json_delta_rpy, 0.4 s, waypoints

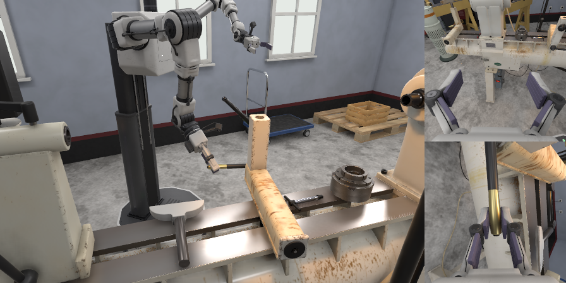R 524 -439 916, 69 -36 -63, 31 -63 71, 17. L 534 273 1231, 74 -62 -26, -66 -74 -11, 96. Camera 808 -1201 1382, -33 85 -41, 94 35 -1

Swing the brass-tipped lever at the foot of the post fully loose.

{"right": {"position": {"x": 10.0, "y": 4.7, "z": -57.5}, "rotation": {"roll": 7.8, "pitch": -5.7, "yaw": -13.5}, "grip": 0.01}, "left": {"position": {"x": 2.1, "y": -0.4, "z": -0.9}, "rotation": {"roll": 0.1, "pitch": 0.0, "yaw": 0.0}}}
